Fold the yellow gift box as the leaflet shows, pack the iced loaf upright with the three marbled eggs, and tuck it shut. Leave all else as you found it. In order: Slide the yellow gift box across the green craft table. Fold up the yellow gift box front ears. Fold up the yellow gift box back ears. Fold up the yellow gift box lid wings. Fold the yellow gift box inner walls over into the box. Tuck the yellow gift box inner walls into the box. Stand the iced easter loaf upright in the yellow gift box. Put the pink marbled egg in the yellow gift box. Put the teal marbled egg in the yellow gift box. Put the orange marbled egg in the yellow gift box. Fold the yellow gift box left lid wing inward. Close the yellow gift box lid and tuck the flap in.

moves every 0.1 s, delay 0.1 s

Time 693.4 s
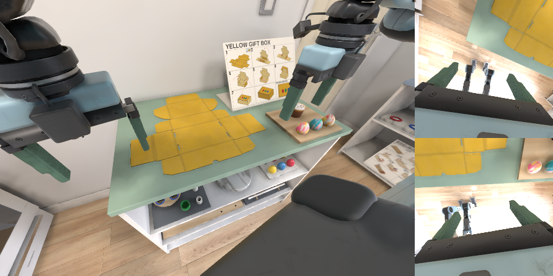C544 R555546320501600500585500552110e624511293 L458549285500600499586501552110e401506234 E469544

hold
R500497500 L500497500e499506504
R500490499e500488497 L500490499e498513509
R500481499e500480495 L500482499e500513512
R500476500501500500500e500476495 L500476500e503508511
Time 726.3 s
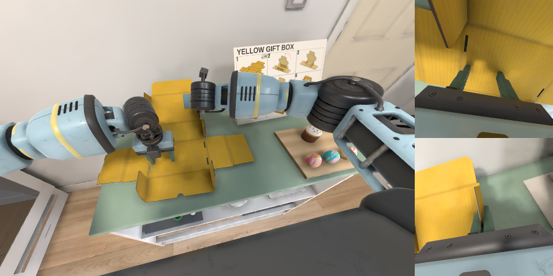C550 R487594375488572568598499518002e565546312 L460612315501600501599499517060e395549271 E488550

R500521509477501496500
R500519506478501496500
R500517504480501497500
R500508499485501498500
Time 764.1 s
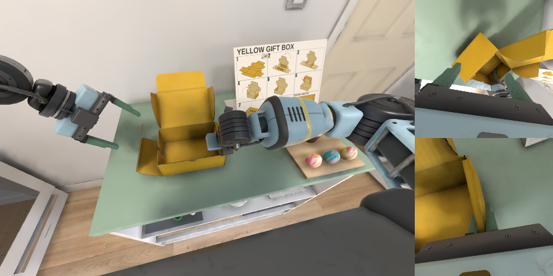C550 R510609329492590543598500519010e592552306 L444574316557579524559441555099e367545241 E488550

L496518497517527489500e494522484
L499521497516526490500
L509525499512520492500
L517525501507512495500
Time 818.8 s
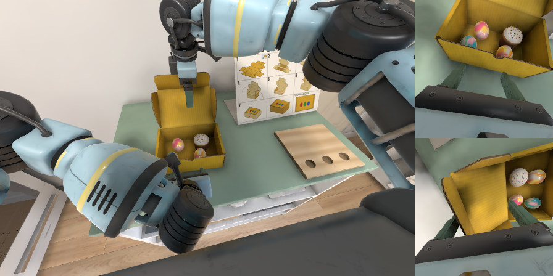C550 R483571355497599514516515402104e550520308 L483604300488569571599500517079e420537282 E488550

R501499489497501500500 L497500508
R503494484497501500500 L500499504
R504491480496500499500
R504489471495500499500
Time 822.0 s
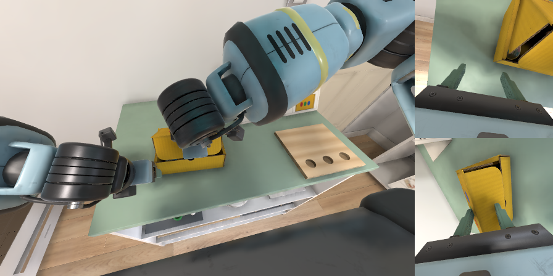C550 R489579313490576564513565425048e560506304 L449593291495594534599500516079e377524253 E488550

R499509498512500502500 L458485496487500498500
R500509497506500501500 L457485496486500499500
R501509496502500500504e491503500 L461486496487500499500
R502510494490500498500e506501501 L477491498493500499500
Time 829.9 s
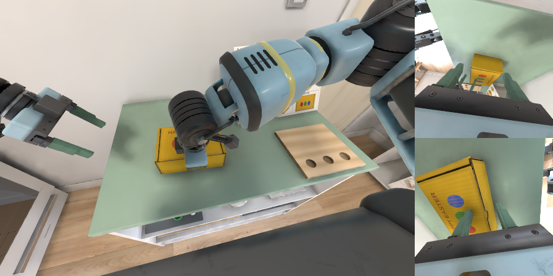C550 R490593308496596526516527405053e565516308 L428570306552585509484500599089e364528232 E488550

hold
hold
hold
hold
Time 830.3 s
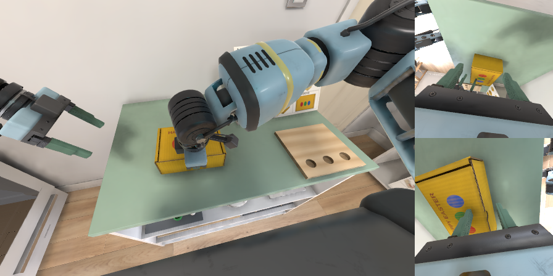C550 R490594308496596526516527405053e565516308 L428570306552585509484500599089e364528232 E488550

hold
hold
hold
R506478501499498500517
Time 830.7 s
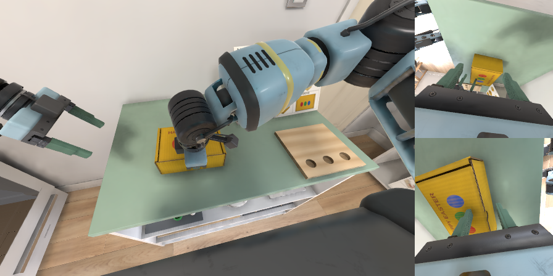C550 R490594308496596526516527405053e565516308 L428570306552585508484500599089e364528232 E488550

R513457502499496499523e522476491
R527456504499492498500e534476488
R540466505498487497511
R547471507498485497500
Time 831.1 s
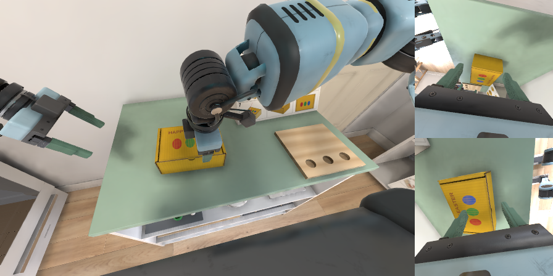C550 R501576309495597524528524407081e580508303 L428571306552585509484500599089e364528233 E488550

R549474507498485496505
R549474507498485496500e549499480
R547474507498486496504e545500478
R544476507498487496500e539505480
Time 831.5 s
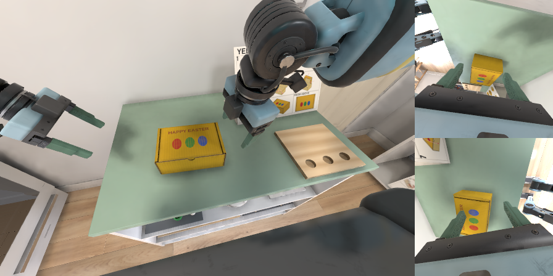C550 R523565313496598519549519415090e602508295 L428571306552585509484500599089e364528233 E488550

R539480506498488497500e533514485
R523488504499493498500e518512493
R508497501
hold
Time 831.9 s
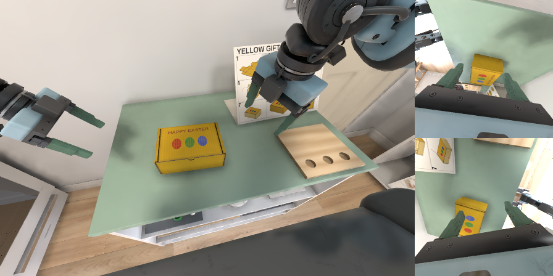C550 R533559314496598517559516421090e611512290 L428571306552585508484500599089e364528232 E488550

R499500500
hold
hold
hold
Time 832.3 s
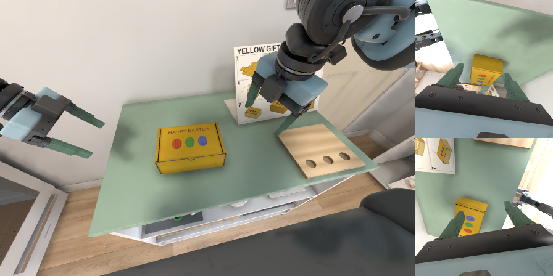C550 R533559314497598517559516421090e611512291 L428571306552585508484500599089e364528232 E488550

hold
hold
hold
hold
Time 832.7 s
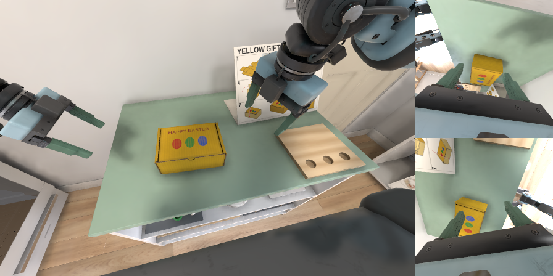C550 R533559314497598517559516421090e611512291 L428571306552585508484500599089e364528232 E488550

hold
hold
hold
hold
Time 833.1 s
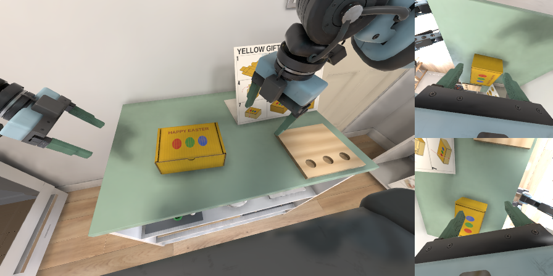C550 R533559314497598517559516421090e611512291 L428571306552585508484500599089e364528232 E488550

done
